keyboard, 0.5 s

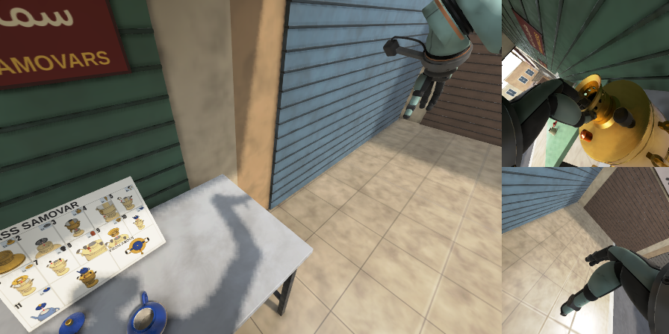R 386 167 453, 1 100 0, 81 -1 59, 81, tips 13 -10 103, 18 89 104, 3 90 105. L -803 475 80, -31 95 -8, 91 32 27, 1, tips 14 -31 104, 20 -43 106, 6 -45 105. Base. Camera 744, 0 60 80, 100 -1 0

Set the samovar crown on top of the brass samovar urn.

L> z13 thumb -1 11 1 index 1 -12 1 middle 0 -9 0
